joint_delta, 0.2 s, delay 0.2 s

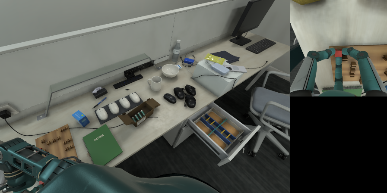R joints -111 51 43 38 -107 75, -169 466 774, 0 0 -100, 73 69 0, 17, tips 0 -19 153, 16 9 153, -12 7 152. Torso joints 579. Base. Head 41 49. Camera 88 51 1471, 49 43 -76, 66 -75 0

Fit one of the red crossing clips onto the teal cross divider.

R500499526505480517485t500509496i490494495m507497496 B500500500
